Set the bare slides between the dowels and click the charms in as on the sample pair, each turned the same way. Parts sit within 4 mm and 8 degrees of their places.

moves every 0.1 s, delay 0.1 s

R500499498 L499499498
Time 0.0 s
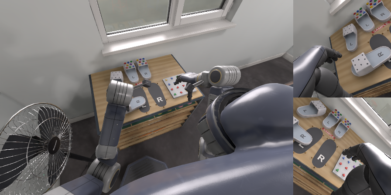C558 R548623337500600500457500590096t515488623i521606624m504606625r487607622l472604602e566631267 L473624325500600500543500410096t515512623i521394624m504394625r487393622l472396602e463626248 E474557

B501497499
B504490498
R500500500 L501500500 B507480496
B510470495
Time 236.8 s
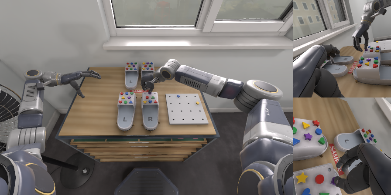C553 R503632364499600501429498570018t514530624i524564626m506563625r491540566l478539559e589577306 L427618357565576492432553449096t515523617i521384618m504383619r488383615l472386595e400604280 E500552

hold
hold
R502507499t501499501i500502500m500502500e502500499
R504498498500501500500
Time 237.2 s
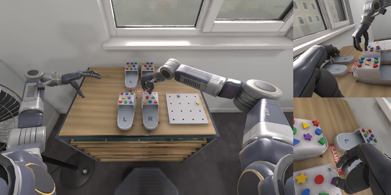C553 R503632364499600501429499570019t514530624i524564626m506563625r491540566l478539559e589577306 L427619357565576492432553449096t515523617i521384618m504383619r488383615l472386595e401604280 E500552

R512485498501503501500t501497501
R524475495502505501500t501497500
R537479491501509501500t500499500e529488483
R547490490500512500500
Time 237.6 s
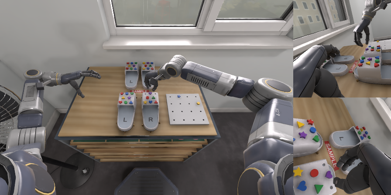C553 R510626362499600501433498575023t516528625i524565626m506565626r491540566l478539559e594573302 L427619356565576492432553449096t515523617i521384618m504383619r488383615l472386595e401604278 E500552

R551499491500514500500
R551502492500514500500e530502471
R551502492500514500500e527499471
R551502491500514500500e524501470
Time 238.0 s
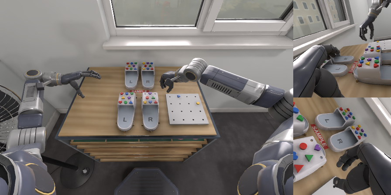C553 R532625359499600502450498587023t515528625i524565626m506565626r491540566l478539559e608572290 L427619356565576492432553449096t515523617i521384618m504383619r488383615l472386595e400604279 E500552

R550502491500514500500e522502469
R550502491499514500500e520500469
R551503491499514500500e517499470
R551503491500514499500
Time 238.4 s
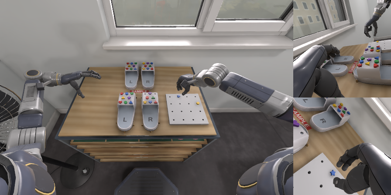C553 R554626355499600501470498595023t515528625i524565626m506565626r491540566l478539559e618572276 L427619356565576492432553449096t515523617i521384618m504383619r488383615l472386595e400604279 E500552

R550504491500514499500
R548508492500514500500e510504471
R540518493500513500500
R529527495500512499500
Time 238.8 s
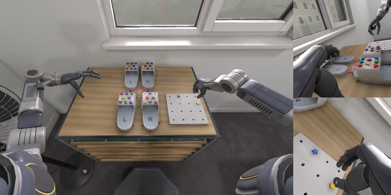C553 R575629352500600502491498600023t515528625i524565626m506565626r491540566l478539559e624574262 L427619356565576492432553449096t515523617i521384618m504383619r488383615l472386595e400604279 E500552

R515529497500508500500
R505524499
R501513499
R499504499
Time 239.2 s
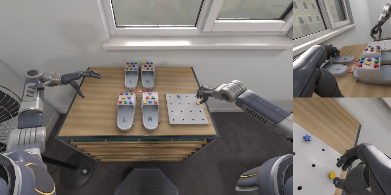C553 R581641351500600501500499600023t515528625i524565626m506565626r491540566l478539559e624581257 L427619356565576492432553449096t515523617i521384618m504383619r488383615l472386595e400604279 E500552

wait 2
R500499499
hold
R500502499
R500509499e499501503
